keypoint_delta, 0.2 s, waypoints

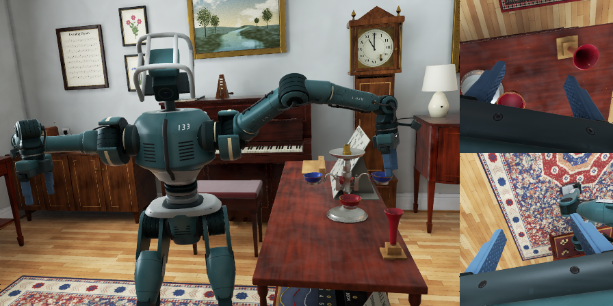R -617 347 1164, 0 100 0, 20 0 98, 89. L 500 346 1215, 11 99 -7, -53 0 -85, 82. Base. Camera 592, -1 21 98, 100 6 0

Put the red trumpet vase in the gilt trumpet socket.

R500500501 L500500501 B540491472
